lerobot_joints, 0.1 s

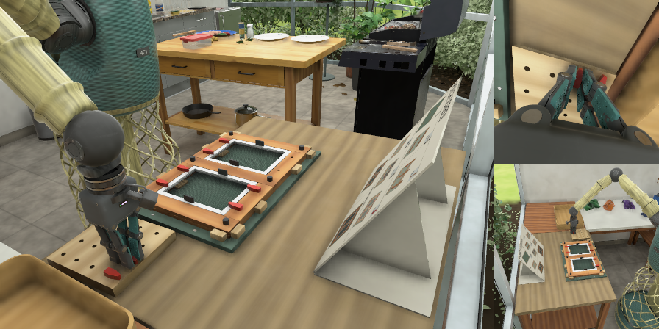R joints 137 49 2 93 -53 -46 4, 691 -614 42, -1 0 -100, 1 -100 0, 13. Torso joints 680. Base. Camera 1162 -937 493, -46 75 -48, 87 49 -5
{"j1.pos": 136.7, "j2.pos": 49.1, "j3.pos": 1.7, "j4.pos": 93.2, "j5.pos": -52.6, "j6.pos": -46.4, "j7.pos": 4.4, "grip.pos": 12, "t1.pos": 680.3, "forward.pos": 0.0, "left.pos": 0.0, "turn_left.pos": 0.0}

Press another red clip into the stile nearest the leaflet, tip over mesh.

{"j1.pos": 136.7, "j2.pos": 49.1, "j3.pos": 1.7, "j4.pos": 93.2, "j5.pos": -52.6, "j6.pos": -46.4, "j7.pos": 4.4, "grip.pos": 0, "t1.pos": 680.3, "forward.pos": 0.0, "left.pos": 0.1, "turn_left.pos": 0.0}
